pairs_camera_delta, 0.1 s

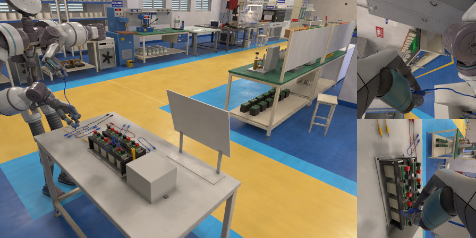R -579 29 1382, 58 80 -12, 41 -17 90, 0, tips 21 45 153, 24 74 155, 9 55 92. L -601 -230 1289, 61 78 16, 17 -33 93, 0, tips 22 -44 153, 24 -71 155, 9 -56 78. Base. Camera 920, 3 -90 -44

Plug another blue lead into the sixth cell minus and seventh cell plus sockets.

R: thumb thumb_x=+1 thumb_y=+12 thumb_z=-4 index index_x=+2 index_y=-11 index_z=-4 middle middle_x=+0 middle_y=-1 middle_z=-3 | L: position x=+0 y=+0 z=+0 grip=+1 thumb thumb_x=+2 thumb_y=-11 thumb_z=-3 index index_x=+2 index_y=+11 index_z=-4 middle middle_x=+0 middle_y=+0 middle_z=+0 | base forward=+0 left=+0 turn_left=+0.0
